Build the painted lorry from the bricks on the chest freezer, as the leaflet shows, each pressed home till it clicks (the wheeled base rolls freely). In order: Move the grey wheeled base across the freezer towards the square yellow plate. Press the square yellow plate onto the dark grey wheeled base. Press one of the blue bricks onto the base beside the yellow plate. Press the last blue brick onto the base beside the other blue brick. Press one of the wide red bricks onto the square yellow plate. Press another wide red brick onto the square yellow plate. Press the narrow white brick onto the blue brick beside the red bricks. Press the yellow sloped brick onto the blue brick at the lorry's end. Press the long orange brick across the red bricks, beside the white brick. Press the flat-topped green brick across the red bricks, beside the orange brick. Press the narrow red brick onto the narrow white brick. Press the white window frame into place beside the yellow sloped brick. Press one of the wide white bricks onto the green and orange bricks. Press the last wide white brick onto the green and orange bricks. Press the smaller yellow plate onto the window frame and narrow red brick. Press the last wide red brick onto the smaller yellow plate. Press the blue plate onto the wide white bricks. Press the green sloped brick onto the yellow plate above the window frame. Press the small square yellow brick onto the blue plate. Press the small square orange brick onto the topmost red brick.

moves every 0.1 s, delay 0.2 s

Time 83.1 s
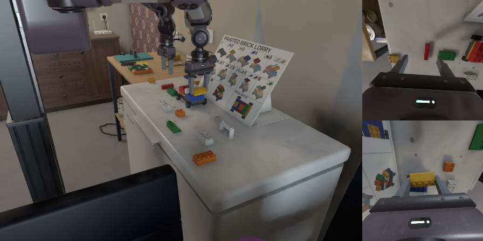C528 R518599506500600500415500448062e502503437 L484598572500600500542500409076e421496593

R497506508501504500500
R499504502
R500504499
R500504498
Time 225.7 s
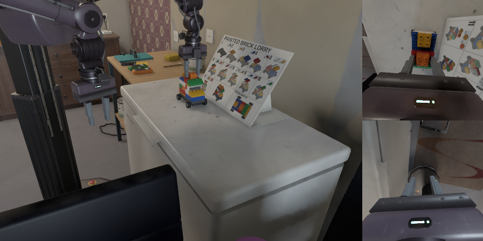C528 R439592423500600500425500434038e389496375 L512588524500600500591500542043e476493578

L477479508500500500540e485484528
L465486512501500501540e481482533
L454494516501500501540e478492539
L447500519500500501540e474502545
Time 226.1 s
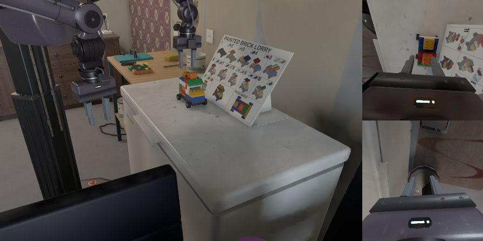C528 R439592423500600500425500434038e389496375 L505579527500600500591500542043e473488583

L446503520500500500527e472507545
L449505518e473510539
L458508514
L468510510
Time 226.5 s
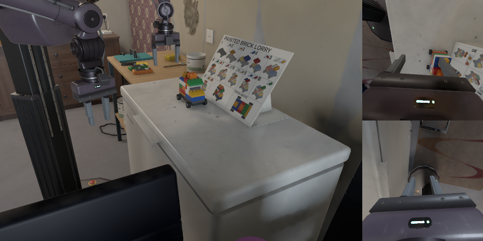C528 R439592423500600500425500434038e389496375 L484578534500600500591500542090e465487597

L481509505
L492506502
L498503500
hold
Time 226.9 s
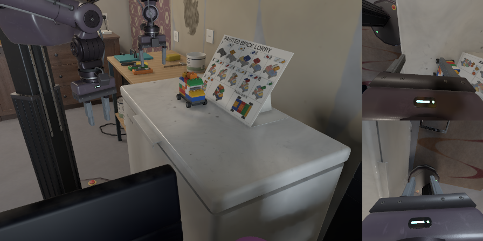C528 R439592423500600500425500434038e389496375 L469581540500600500591500542090e460490604

hold
hold
hold
hold
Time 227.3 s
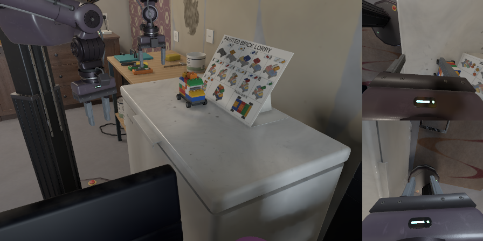C528 R439592423500600500425500434038e390496375 L469582540500600500591500542090e460491605

hold
hold
hold
hold
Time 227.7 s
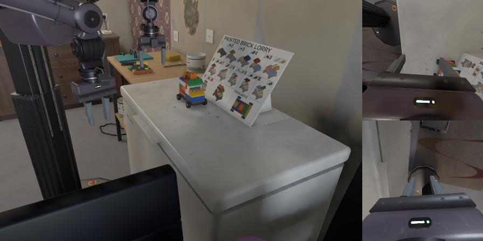C528 R439592423500600500425500434038e390496375 L469582540500600500591500542090e460491605

done
